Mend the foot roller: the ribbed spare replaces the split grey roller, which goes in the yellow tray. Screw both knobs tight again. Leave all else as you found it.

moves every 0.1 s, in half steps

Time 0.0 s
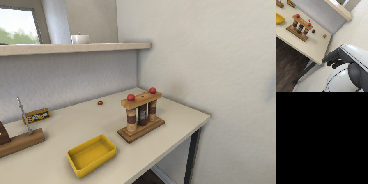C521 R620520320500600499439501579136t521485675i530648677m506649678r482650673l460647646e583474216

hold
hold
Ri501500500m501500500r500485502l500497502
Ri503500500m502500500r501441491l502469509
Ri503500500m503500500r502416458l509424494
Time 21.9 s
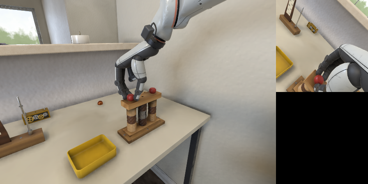C521 R493548357501600501415501552020t521546676i533588678m508586678r486560580l469560573e576470255

R498494498499448504500
R498494500498444502500
R500494500500438500500
R500494498500434500500
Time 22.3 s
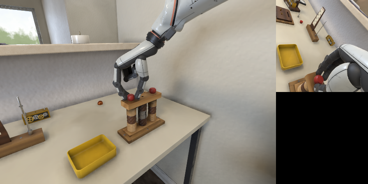C521 R493548357500600502401500510020t521546676i533588678m508585678r486560580l469560573e571469264

R498494496498428500500
R500494498496420499500
R500496498496416499500
R499496496498414498500
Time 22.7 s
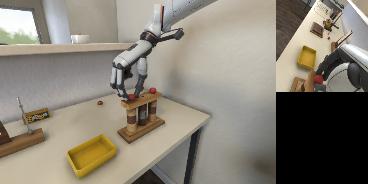C521 R493548357499600502413500451020t521545677i533588678m508585678r486560580l469560573e563471281

R499496496498414498500
R499496496496426499500
R499496496496444497500
R501496494498470496500
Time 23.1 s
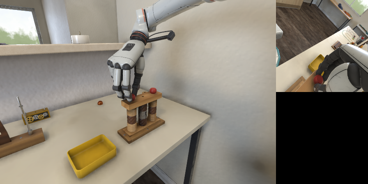C521 R492548357498600501447500415019t522546676i533588678m508584677r486560580l469560573e555476295

R501496496498490496500
hold
hold
Rt500513497i499492498m500497499
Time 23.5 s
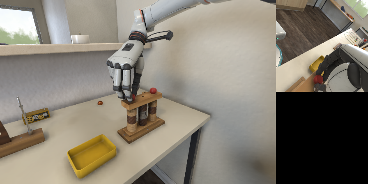C521 R492548357499600501448500414019t522546676i534589678m508584677r486560580l469560573e554477297

R503494496500506498500t500504499i500497499m500499499
R503494496500524498500t500499500i500501500m500501500
R503496496500546498500t500499500i500502500m500501500
R505498495500568498500t501499500i500502500m500502500
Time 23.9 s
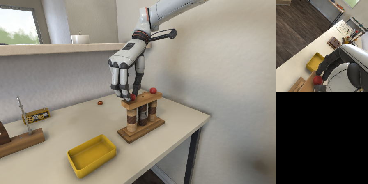C521 R492547357500600500429500430024t520542677i534590678m508585677r486560580l469560573e556475293

R505498495500584500500t501499500i500503500m500503500
R503498496500588502500t501497499i500504500m500507500r500499502l500499502
R504500498500588502500t501497499i500503500m500507500r500496504l499500504
R504500498502586502500i500501500m501506501r500498508l500498505
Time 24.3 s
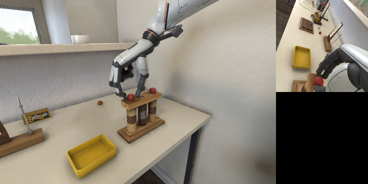C521 R492547357500600499401500487033t522539676i534594678m508593677r486557583l468559575e565470276

R504500498504578499500t500499500m501502501r500499506l502497508
R502500498504570499500r500500504l502497505
R502500498502564502500r500500503l501499503
R502500498502560502500r500500503l500500503
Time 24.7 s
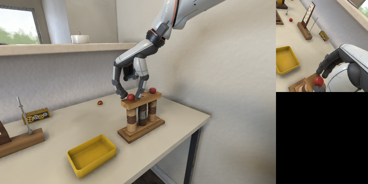C521 R492547356500600499408500538034t522539676i534594678m509594678r486557589l470556582e572469260

R502500498502552500500r500500503
R502500498502550498500r500500503
R502502498502550498500r500500503l501499501
R502500500504548499500
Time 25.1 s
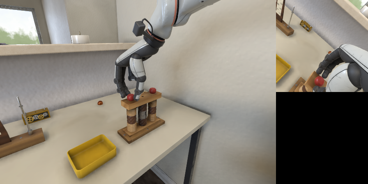C521 R492547356500600498426501567033t522539676i534594678m509594678r486557593l470556584e577470254

R502500500502548500500
R500500500502548498500
R500502500502548498500
R500502500502552498500
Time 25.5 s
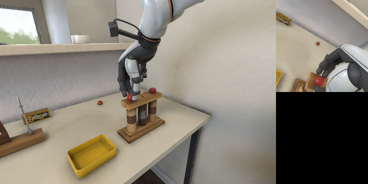C521 R492547356500600499459501591033t522539676i534594678m509594678r486557594l470555585e580470253

R500500500502556498500
R500500502502558498500
R500500502500564498500
R500500502500578498500
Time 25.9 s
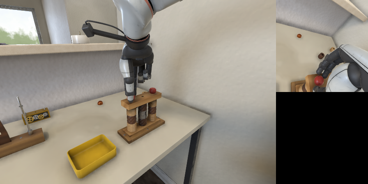C521 R492547356499600499506501600033t522539676i534593678m509593678r486557594l470555585e577470258

R500502502500592498500
R500502502500598498500
R500502502499600496500
R500502502498600496500
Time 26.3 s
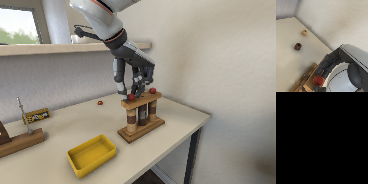C521 R493547357498600500565501576033t522539676i534594678m509594678r486557594l470555585e561470270

R500502502498602496500
R502502502498600496500
R502504502498596498500
R502504502498582498500
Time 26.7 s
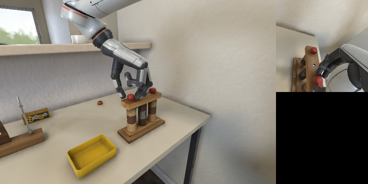C521 R492547357499600501600501503033t522539676i534593678m509593678r486557594l470555585e543476285

R502504500498562498500
R502502500498534498500
hold
hold
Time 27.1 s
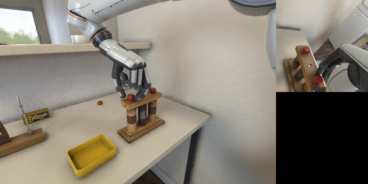C521 R492547357500600500598500481033t522539676i534593678m509593678r486557594l470555585e538480291

hold
R502500500500498500500t500501500i500497500m500497500
Rt500504500i500495500m500494500
R502500498500498500500i500495500
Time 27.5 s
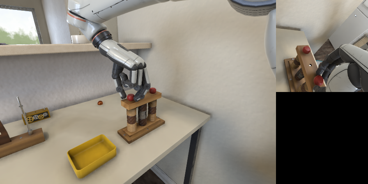C521 R492547357500600500598500482027t522541676i534590678m509589678r486557594l470555585e538480291

R502500500500496500500t500504501i500494500m500494500
Rt500503501i500499500m500494500
R504498499500494500500t500504500m500494500
R502498498500476500500t500504499i499496499m500498499
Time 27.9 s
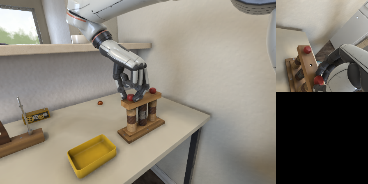C521 R493547357500600499599500488023t522543677i534589678m509585679r486557594l470555585e538480291

R502498498502456500500t500510497i499492498m500496497r499500497l500501497
R504498498502432502500t500514496i499491498m499495497r500500496l501500496
R504496498502412502500t501516495i498491497m499494497r500500496l501501496
R504494498502402502500t501517495i498490497m500493497r500500496l501501496
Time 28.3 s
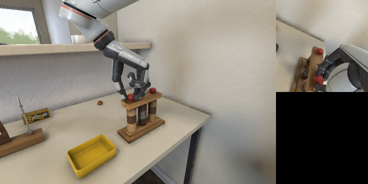C521 R493548357500600499590500543019t522545676i534587678m508584678r486557589l470556580e547474281

R504494499502398500500r500500496l501501496
R504494499502396502500r500501496
R502494500502396502500t501516495r500501496l500501497
R502492500502398502500r499501496l500500497
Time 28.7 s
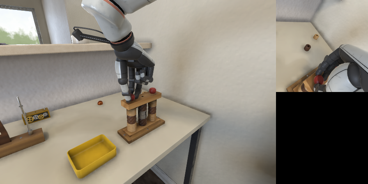C521 R493548357501600499542501591019t522545676i534587678m509584677r486558585l470557577e567469267

R502492500502404504500r499501496l500501497
R502492500502416504500
R502492500502432504500r500502498l500501498
R500494500502442504500
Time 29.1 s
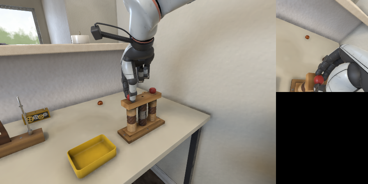C521 R493548357502600499474501597019t522545676i534587678m509584678r486559581l469558573e579470256

R500494500502446504500r500502498l500501499
R500492500501448504500
R502492500500452502500
R500494500500452502500
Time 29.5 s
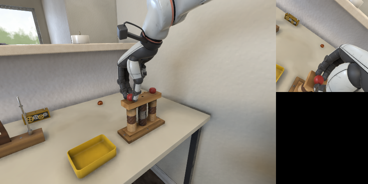C521 R493548357502600500439501580019t521545676i534587678m509584678r486560580l469559572e580470253

R500494500500452502500
R500494500500452502500
R500492498498452502500
R500492498498450502500
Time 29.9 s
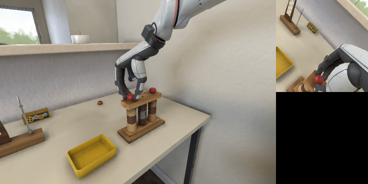C521 R493548357501600500415501552019t521545676i534587678m509584678r486560580l469559572e576470255

R500492498500450502500
R498494500500444502500
R498494500498436500500
R500494500498432500500
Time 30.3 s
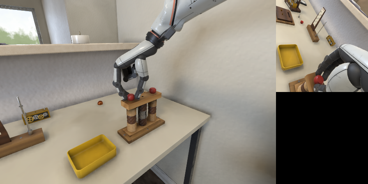C521 R493548357501600501401501516019t521545676i534587678m509584678r486560580l469559572e570469265

R500494498498426500500
R499494496498418500500
R500494498498414498500
R500494498498412498500
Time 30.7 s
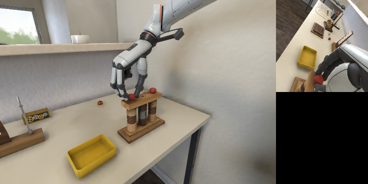C521 R493548357499600502414501449019t522545676i534587678m509584678r486560580l469559572e563471282

R499494496496414499500
R501496496496430497500
R501496496498448496500
R501496496498472496500
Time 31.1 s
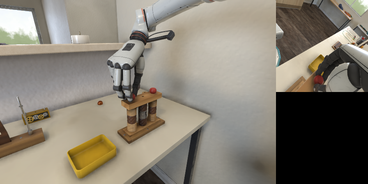C521 R492548357499600501447500415019t522544676i534587678m509584677r486560580l469559572e555476295

hold
hold
R501494496t501512497i499493498m500496499
R501492496500506498500t500503499i500498499m500499499
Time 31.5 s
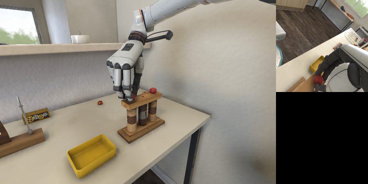C521 R492547357500600500447500415020t522544676i534587678m509584678r486560580l469559572e553477297

R504492498500524500500t500499500i500501500m500501500
R504494498500544500500t500499500i500501500m500501500
R504496498500566500500t501499500i499502500m500502500
R504500498500582500500t501499500i500503500m500502500
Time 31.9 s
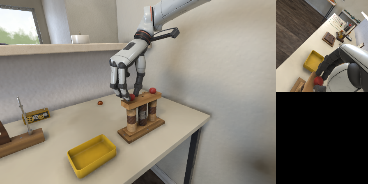C521 R492547357501600500424500435024t521541677i534588678m509586678r486560580l469559572e558474290

R504498498502588502500t501496500i500506500m500507500r500499502l500499502
R504498498502588502500t500496500m500508500r500499505l501497504
R504500498502586502500t499497500r500499505l501497507
R504500498502576502500t499501500i499500500m500502500r500498509l501499504
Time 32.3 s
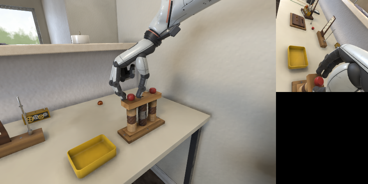C521 R492547357501600498400501503036t522537677i534594678m509595678r486559585l469556578e567469271

R502498498504570501500l500499503
R502500498504564501500m500499500r500499507l500500502
R502500498504558501500r500500503l500500502
R502500500502552500500r500500503l501500502
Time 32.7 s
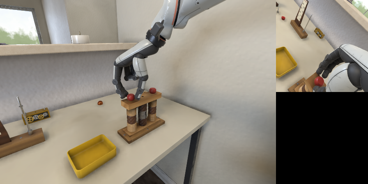C521 R492547356500600499410500543033t521539677i533593678m509594678r486557593l469556580e574469258

R502500500502550498500l501500502
R502502500502548498500l500500502
R500500500502548500500l500500503
R500500500502548500500
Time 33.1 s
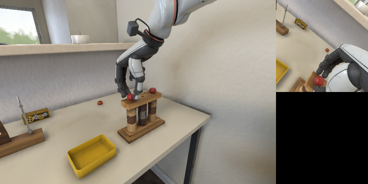C521 R492547356500600498432501573033t521539677i533593678m509594678r486557594l469556583e578470253

R500498500502548500500
R502500500502548498500
R502502500502550498500
R500502500502554498500
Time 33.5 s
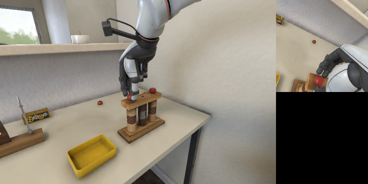C521 R492547356499600499469500595033t521539677i533593678m509594678r486557594l470556584e580470254

R500502500500558498500
R500500502500564498500
R500500502500580498500
R500502502499592496500
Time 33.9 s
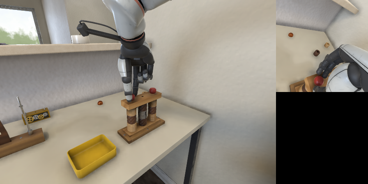C521 R492546357498600500523501597033t521539677i533593678m509594678r486557594l470556585e575469261

R500502502499596496500
R500504502498598496500
R500504502498600496500
R500504502498602496500
